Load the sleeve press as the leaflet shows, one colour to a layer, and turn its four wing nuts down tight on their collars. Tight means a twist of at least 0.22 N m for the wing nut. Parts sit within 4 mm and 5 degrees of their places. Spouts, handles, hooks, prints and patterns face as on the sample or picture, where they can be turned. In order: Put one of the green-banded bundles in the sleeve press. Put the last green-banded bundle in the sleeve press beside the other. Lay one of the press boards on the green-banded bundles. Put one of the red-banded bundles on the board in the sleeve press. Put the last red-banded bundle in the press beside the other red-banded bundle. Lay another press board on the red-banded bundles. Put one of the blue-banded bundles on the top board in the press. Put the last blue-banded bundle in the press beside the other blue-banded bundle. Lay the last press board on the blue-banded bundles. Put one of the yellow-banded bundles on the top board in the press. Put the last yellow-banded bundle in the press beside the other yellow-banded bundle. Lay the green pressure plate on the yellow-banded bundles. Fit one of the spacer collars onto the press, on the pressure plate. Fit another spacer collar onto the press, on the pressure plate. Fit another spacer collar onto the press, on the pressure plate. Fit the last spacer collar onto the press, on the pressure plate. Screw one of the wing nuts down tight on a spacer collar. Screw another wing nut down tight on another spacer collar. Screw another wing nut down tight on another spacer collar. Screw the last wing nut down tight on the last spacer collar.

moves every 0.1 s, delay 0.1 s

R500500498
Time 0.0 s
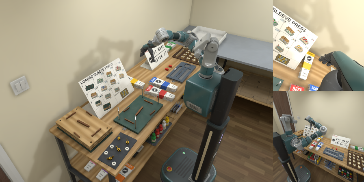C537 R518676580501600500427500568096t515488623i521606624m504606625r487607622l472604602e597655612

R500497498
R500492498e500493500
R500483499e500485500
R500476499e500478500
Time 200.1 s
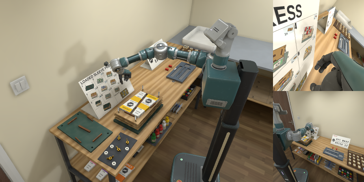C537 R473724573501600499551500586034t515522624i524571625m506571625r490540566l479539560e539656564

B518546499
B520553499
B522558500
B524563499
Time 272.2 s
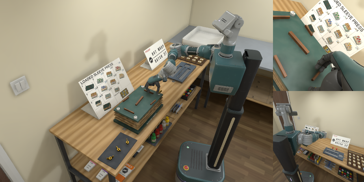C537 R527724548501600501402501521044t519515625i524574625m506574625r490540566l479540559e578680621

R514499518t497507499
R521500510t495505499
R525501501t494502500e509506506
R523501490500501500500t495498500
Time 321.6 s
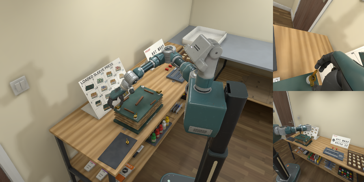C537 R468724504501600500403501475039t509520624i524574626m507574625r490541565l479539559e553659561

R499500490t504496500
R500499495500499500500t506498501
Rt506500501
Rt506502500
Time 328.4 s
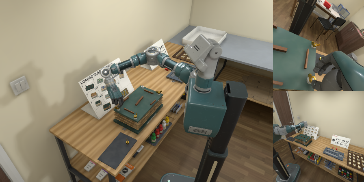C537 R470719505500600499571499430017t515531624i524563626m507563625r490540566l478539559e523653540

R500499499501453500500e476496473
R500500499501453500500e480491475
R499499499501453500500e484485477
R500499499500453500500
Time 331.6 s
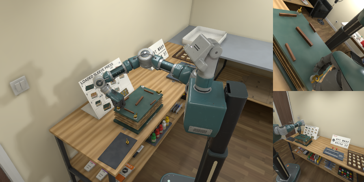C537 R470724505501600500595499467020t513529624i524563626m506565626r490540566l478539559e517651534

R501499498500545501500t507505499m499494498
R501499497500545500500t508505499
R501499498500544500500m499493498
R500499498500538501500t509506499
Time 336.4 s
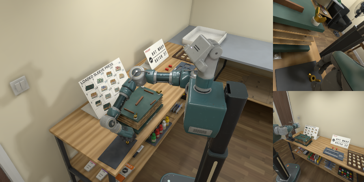C537 R485753458501600500597499523025t515527624i524567626m506567625r490540566l478539559e503667505

R500511499
R501509499
hold
R501502499
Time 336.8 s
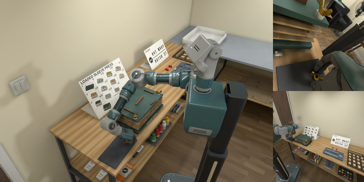C537 R485756458501600500597499523025t515527624i524567625m506567625r490540566l478539559e503669504

hold
Ri499500500
Rt499502500i499497500m500497500
R501501499t500504500i500495500m500495500
Ri500494500m500495500
R500501499t500504500i500493500m500495500
Rt500503500i499492499m500495500
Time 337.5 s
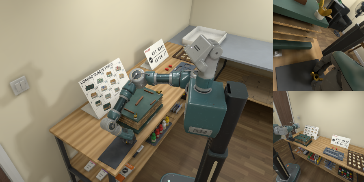C537 R486756458501600500597499523018t515530624i524565626m506562625r490540566l478539559e503669504

Rt500503500i499491499m500495500
R500500499500499501500t500504500i499491499m500495500
R500492499500497501500t500499500i500491499m500500499
R500482499500495500500t500502500i500497499m500498499
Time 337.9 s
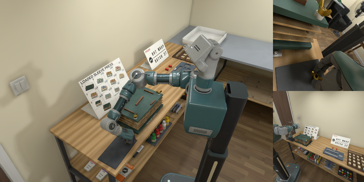C537 R486756458501600500597499524012t515531625i524558627m506558626r490540566l478539559e503668504

R500467499500491500500t501509497i499497498m500496498r500500499l501500499
R501455500500488500500t501513496i498497498m500495498r500500497l501500497
R501447502500485500500t501510497m500497498
R502446506500483500500i499494498m500496498r500500497l501500497e502461505
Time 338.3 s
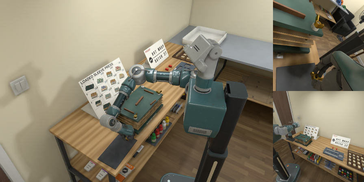C537 R485741458501600500593500537010t515533624i524558626m506557625r490540564l479539557e502657506

R502449512500482500500t501510497i499493498m500495498r500500497
R503455519501481500500t501511497m500494498r500500497l500500498
R504466528501481499500t502513496i498492497r500500497l500500498
R504474534500481500500r500500497l500500498
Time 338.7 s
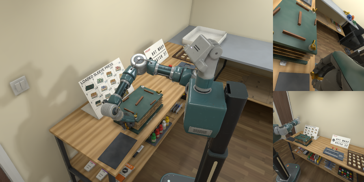C537 R486722464500600500580500560010t515533624i524558626m506557625r491540561l479539554e505643511

R504483538500480500500l500501498e516473522
R504488537501480500500r499501498e516473519
R502492533501481500500e515481518
R500495529501481499500m499494497r500501498l500501499e514489519
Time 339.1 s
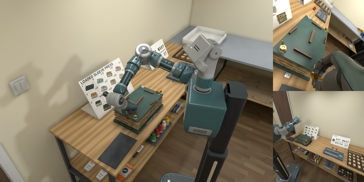C537 R487715480501600499561500580010t515533624i524558626m506557625r490541558l479540552e512634521

R499498526501481499500
R498499523501480500500
R497499520500480500500r499502499l500501499
R497500518500481500500
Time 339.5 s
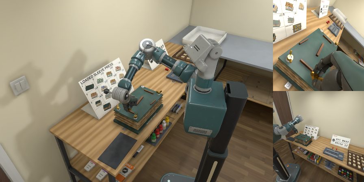C537 R486714490501600500536500593009t515533624i524558626m506556625r490541556l478541551e517631527

R497501517500481500500
R497501517500481501500
R498501519500481501500
R500501520501480500500e518502521
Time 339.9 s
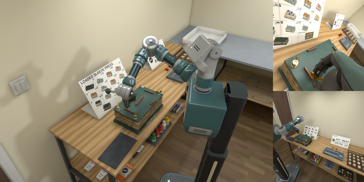C537 R485715498501600499510501600009t515533624i524558626m506556625r490543556l478542551e523630534

R501501522501480500500e521503523
R502501523500481500500
R504501525500481501500
R506500526500481501500
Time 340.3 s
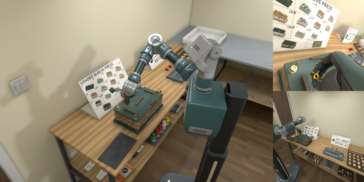C537 R485715508501600500482501598009t515533624i524558626m506556625r490543556l478542551e532631544

R508500528500481500500e540511531
R508499529500481500500e547523535
R510500531500480500500e554530535
R511500533500480501500e559527530
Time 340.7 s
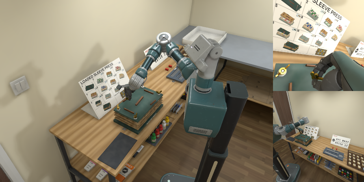C537 R487716520501600499456501590009t515533624i524558626m506556625r490543556l478542551e551638558

R511500533501480501500e559524523
R511499532501481500500e558525517
R510499529500482500500
R509500525500484500500
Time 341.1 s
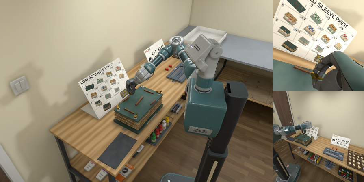C537 R492716534501600500433501574009t515533624i524558626m506556625r490543556l478542551e574648565

R506502516500488501500
R503504507500492500500
hold
R500501499501499500500
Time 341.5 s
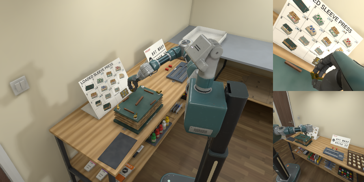C537 R493717540501600499422501563009t515533624i524558626m506556625r490543556l478542551e582651566

hold
hold
B500499500
B498494500
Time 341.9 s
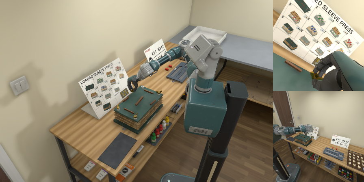C537 R493717540501600500422500563009t515533624i524558626m506556625r490543556l478542551e582651566

B494484499
B490473499
B487463498
B485458498
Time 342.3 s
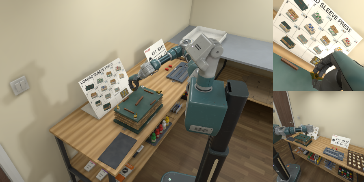C537 R498717546501600500422500563009t515533624i524558626m506556625r490543556l478542551e589651575

B485457498
B486460498
B488466498
B491476499
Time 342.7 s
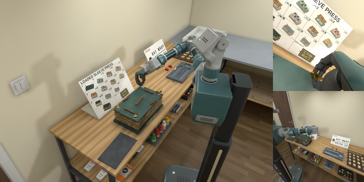C537 R509717563501600500423501564009t515533624i524558626m506556625r490543556l478542551e598651589

B496488500
hold
hold
hold
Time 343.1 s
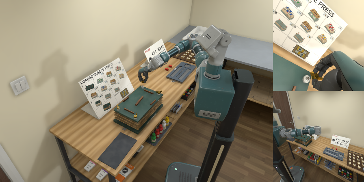C537 R511717566501600500423500563009t515533624i524558626m506556625r490543556l478542551e599650592

hold
hold
hold
hold
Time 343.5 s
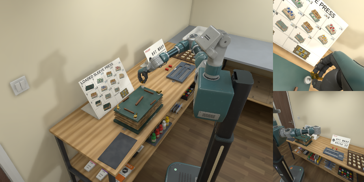C537 R511717567501600500423501564009t515533624i524558626m506556625r490543556l478542551e600651592

hold
R501505497
R502511496501500501500
R502513496
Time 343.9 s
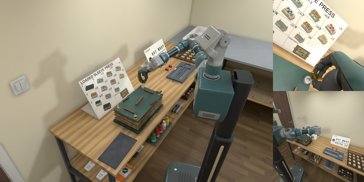C537 R511719566501600500423500564009t515533624i524558626m506556625r490543556l478542551e600651592

R502511497501500500500
R501508498
R501506498e501506501
R500505499
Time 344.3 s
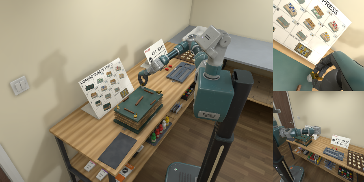C537 R512723566500600501423500564009t515533624i524558626m506556625r490543556l478542551e598652592

R501505499
hold
Rt501513496m500497499
hold
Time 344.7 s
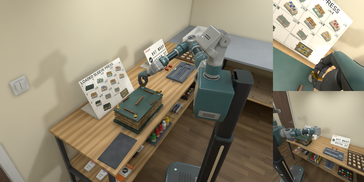C537 R512724566500600501423499564009t515533624i524559626m506555624r490543556l478542551e598653592

hold
R501500498t501506498i499496499m500498499
R499499496t501500500i500499500m500499500
R496498495499499500500t500499500i500501500m500501500
R493498494t500498500i500501500m500502500
R487497493t500498500i500502500m500502500
R481497494500499500500t501498500i500503500m500502500
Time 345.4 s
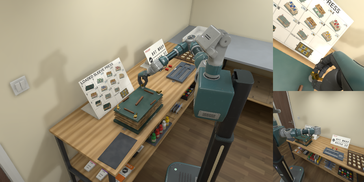C537 R510724565501600500423500563014t515530624i524560626m505558625r490543556l478542551e595652592

R479497502t501492500i500510500m500511500r500499504l500498503
R481498510t500487500i499514499m501515500
R486499519500499501500t501489499i499511499r500498507l501498506
R493499523t501493499m501506500l501500504
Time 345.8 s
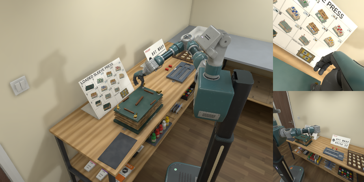C537 R502723566501600500422501562040t514516624i524572626m506570625r490542559l478540553e590651591

R505499523i500501500r500501503l501500502
R514499518t498502500r500500502l500500502
R523500510500499500500t492505500r500500502
R527500501t490503500r500499502l500500502
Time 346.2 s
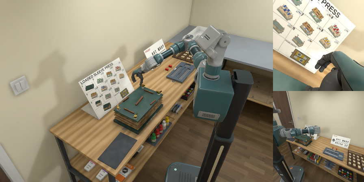C537 R503723574500600500422500562044t523515624i524575625m507574625r490541564l478540558e598653592

R525501490t489499500
R518501481501499499500t490496500l501500501
R506501474t495496501
R494500475501499500500t499498501
